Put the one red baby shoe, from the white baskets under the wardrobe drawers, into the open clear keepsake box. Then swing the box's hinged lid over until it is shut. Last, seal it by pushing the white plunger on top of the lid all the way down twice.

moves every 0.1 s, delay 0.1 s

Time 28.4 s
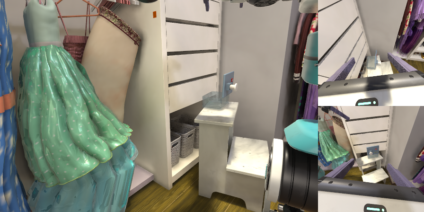C516 R680485424437539567577522560128e736499316 L574451474532560573591503458128e494447397

hold
R500502500 L500502500
R500507500e500507500 L500507500e500507500
R500513500e500514501 L500513500e500514501
R500518500e500518500 L500518500e500519500
R500522500e499520498 L500522500e499520497
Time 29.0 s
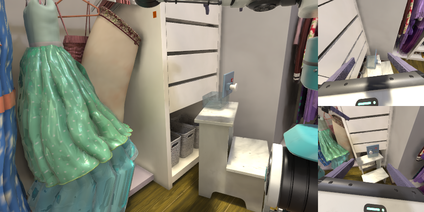C516 R680491424437539567577522560128e735505316 L574456474532560573591503458128e494452396

R500525500e499521497 L500525500e499520495
R500522500e500521499 L500522500e500520498
R500521500e500521500 L500521500e500521500
R500519500e500520501 L500519500e500520501
R500519500e500520500 L500519500e500520501
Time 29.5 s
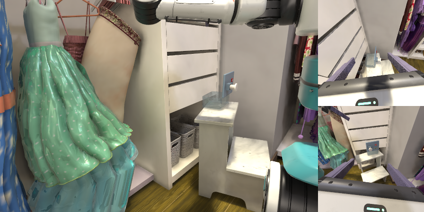C516 R680503424437539567577522560128e735517316 L574469474532560573591503458128e493464395

R500519500e500519500 L500519500e500520501
R500520500e500519500 L500520500e500519500
R500520500e500519500 L500519500e500519500
R500519500e500519500 L500518500e500519501
R500518500e500519500 L500518500e500519501
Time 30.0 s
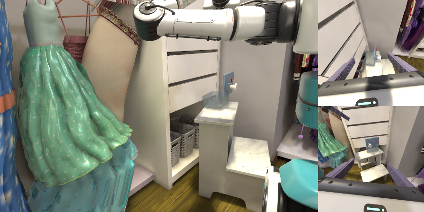C516 R680514424437539567577522560128e735527316 L574480474532560573591503458128e493475395

R500518500e500519500 L500519500e500519500
R500518500e501519500 L500519500e500518500
R500516500e501518502 L500516500e501519502
R500512500e502516503 L500511500e501517506
Re502508502 L500505500e501509504
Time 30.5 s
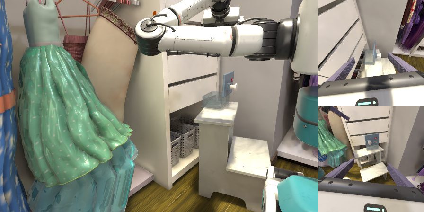C516 R680523424437539567577522560128e735537316 L574489474532560573591503458128e494485396

R500501500
L500501500
hold
hold
L496511503499500502460
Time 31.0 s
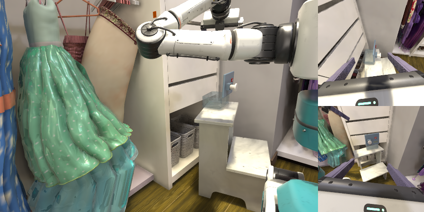C516 R680523424437539567577522560128e736538316 L574489475532560573591503458128e494485397

L492523506498500504460
L487536510497500507460
L483545513496500508460
L481549513496500509460
L481549511497501509460
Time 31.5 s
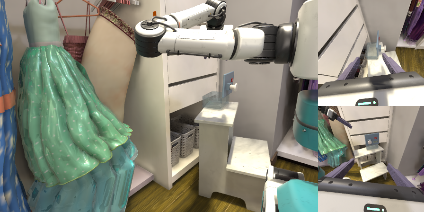C516 R680523424437539567577522560128e736538316 L566510480523568569590512457073e493484389

L480549511497501509460e500497494
L479548510498501509480e500497496
L479547509499501508500e501496497
L478547508499502507500
L478547508499503506500
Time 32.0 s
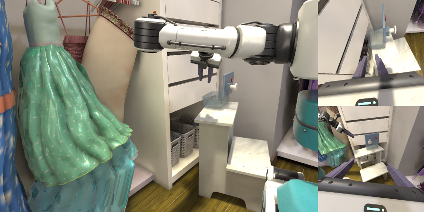C516 R680523424437539567577522560128e736538316 L555537486515574566585524454032e493482387

L477546507499503506500
L476546507499505505500
L475545507499506503500
L475545506499506501500
L476545506499507500500
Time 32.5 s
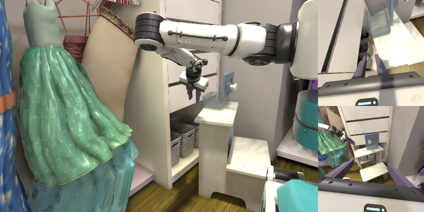C516 R680523424437539567577522560128e736538317 L541563489516576563578529445032e494480389

L478546506498507499500
L482545506497507498500
L488537504498505498500
L492528502499503498500
L494523502499502498500
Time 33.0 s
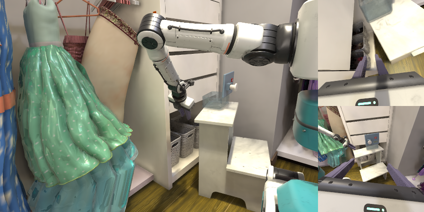C516 R680523424437539567577522560128e736538316 L532585491525578558572525436032e496479403

L494524502499502499500
L494535502498502498500
L495546503498502496500
L498551505498500497500
L501549510498498498500
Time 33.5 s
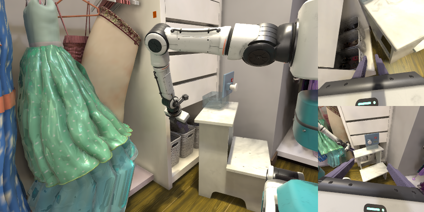C516 R680523424437539567577522560128e736538316 L530606493531578555571519433032e502488421

L505546518497496501500
L508543524496494504500
L507530524497494504500
L504516520498495504500
L501510518498496505500
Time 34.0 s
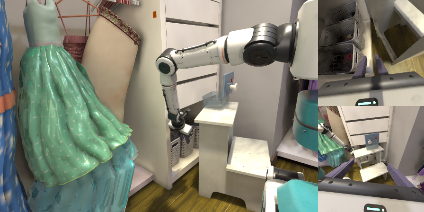C516 R680523424437539567577522560128e736538317 L533626504523582553576518438032e510505433

L502511516498497504500
L502511515498497503500e513510513
L501510517498498505500e520505520
L497507521499499507500e525501524
L494504523499499508500e526500523
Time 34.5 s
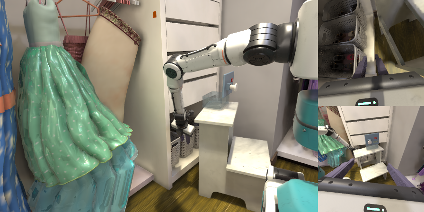C516 R680524424437539567577522560128e736538316 L534631513514585550577522440032e519509442

L493503523498499508500
L493504519498500508500
L493503513499501507500
L493500509500501507500
L492499507500501507500
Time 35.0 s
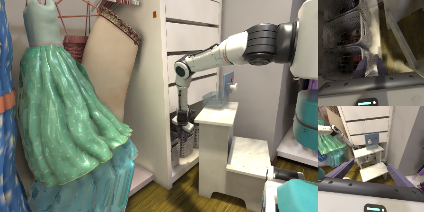C516 R680523424437539567577522560128e736538316 L530632522502588548573531439032e530509450

L492498509500501506500
L492500506500501506500
Re499500500 L492500506500502508500e500504499
L491499506501502508500e491506496
L488494507501502508500e489502496
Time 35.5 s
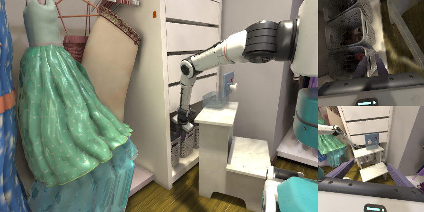C516 R680524424437539567577522560128e735538316 L527634524495589546567537436032e534511452

L491488509503501506500e493496497
Le499500500
hold
hold
L498502502
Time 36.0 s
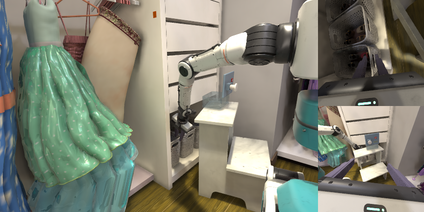C516 R680523424437539567577522560128e735538317 L525631526490587549564543436032e532511451

L495505505500500501500e505508500
L494509506501499501500
L494512506501499501500
L496511506501500501500
L497509504500500501500
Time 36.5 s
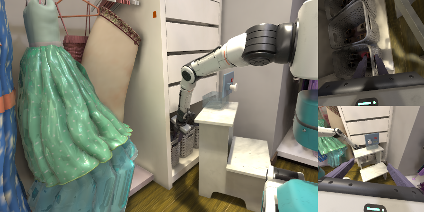C516 R680523424437539567577522560128e735538317 L522636529488586550564545438032e536518451

L497506502
hold
hold
L500500500500500500497
hold
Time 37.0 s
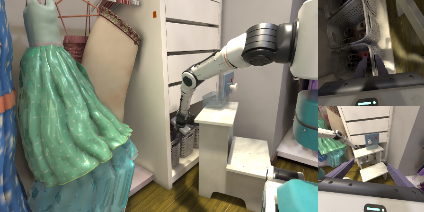C516 R680523424437539567577522560128e736538317 L521637530488586549564545438032e536521449

hold
L500500500500500500497
hold
L500500500500500500497
hold
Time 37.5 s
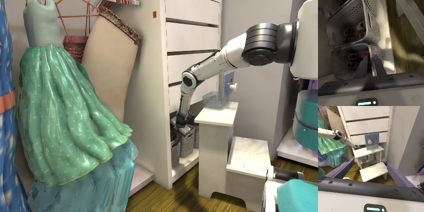C516 R680523424437539567577522560128e736538317 L521637530488586549564545438023e536521449

L500500500500500500497
hold
L500500500500500500497
hold
L500500500500500500497
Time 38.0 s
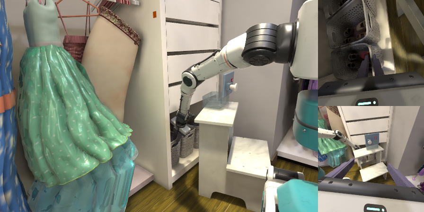C516 R680523424437539567577522560128e735538317 L521637530488586549564545438017e536521449

hold
L500500500500500500497
hold
L500500500500500500497
hold
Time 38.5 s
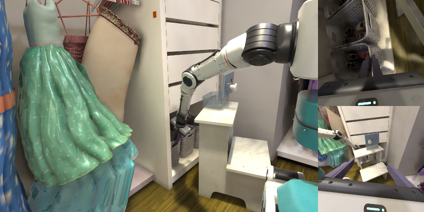C516 R680523424437539567577522560128e736538317 L522638529488586549564545437008e536521449

hold
hold
hold
L504500496498500498500
L509500489496501495500
L515500482495502491500
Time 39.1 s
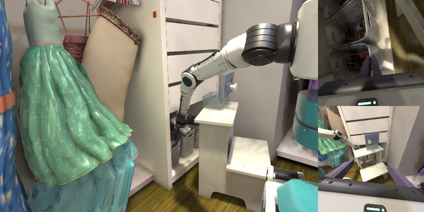C516 R680523424437539567577522560128e736538317 L523638528490588547565541437008e533520448

L519500478494502488500
L521500476493503487497
L522500475493504486500
L521500474493504487500
L520501473493503487500
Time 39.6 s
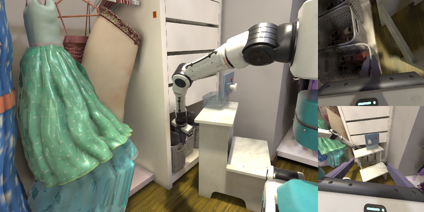C516 R680523424437539567577522560128e735538317 L533637516513592537569518430006e522519441

L520501473495503486500
R500500500 L519501474498504485500
L517500475501504484500
L516500477503503484507
L512500483503502486500
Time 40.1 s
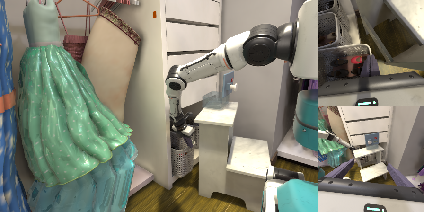C516 R680523424437539567577522560128e735538316 L543637502540586531565498424004e515521432

L508500489503501489500
L504500494502500494500
L501500497501500498507
hold
hold
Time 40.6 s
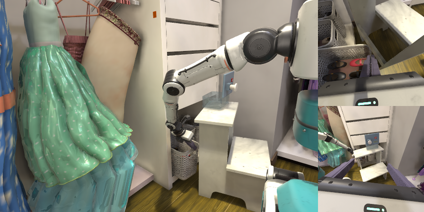C516 R680523424437539567577522560128e735538316 L546636498550580534563494422004e513524428

hold
hold
L500500500499499500514
hold
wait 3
L500499500
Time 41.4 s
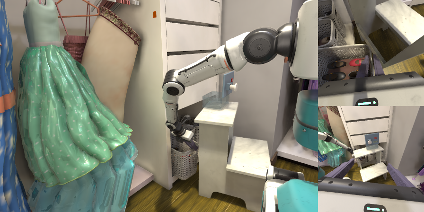C516 R680523424437539567577522560128e736538316 L546636498550580534563493423018e513523429

L499494500500499499500
L498487501499496499500
L496485503497492499500
L495489506495487497500
L495495509494484496500
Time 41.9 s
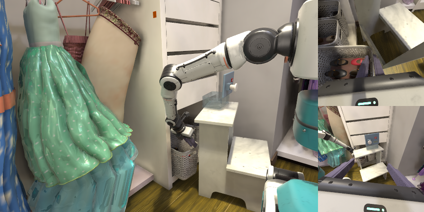C516 R680523424437539567577522560128e736538316 L545631499548580536572488432018e510517429

L494499510494483497500
L494501509494483497500
L495504509493482497500
L496505508493482497500
L496506506494483497500
